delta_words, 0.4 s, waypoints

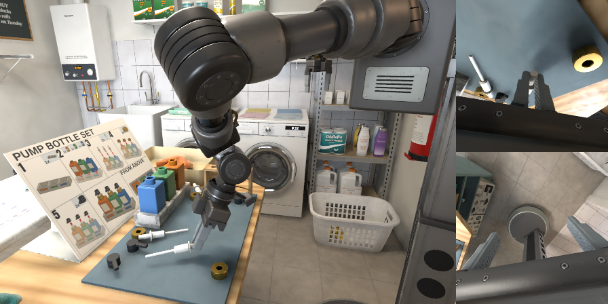R 393 122 1226, 1 100 0, 86 -1 51, 110. L -78 405 541, -41 91 -9, 22 0 -97, 10. Base. Camera 453, 0 32 95, 100 1 0

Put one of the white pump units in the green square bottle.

R right 1 L up 160 tipaway 0 close 10 B500500500
